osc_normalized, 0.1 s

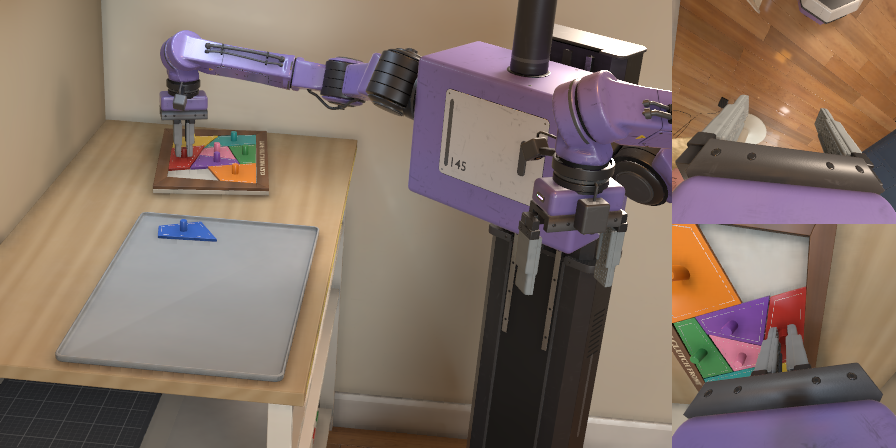R 137 -759 838, 2 2 -100, 83 -55 0, 13. L 465 349 1091, 0 0 -100, -87 50 0, 94. Camera 1514 921 1685, -67 -61 -42, -69 73 5

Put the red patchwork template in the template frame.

[-0.001, -0.001, 0.016, 0.000, 0.000, 0.000, 0.84, 0.000, 0.000, 0.000, 0.000, 0.000, 0.000, -1.00]
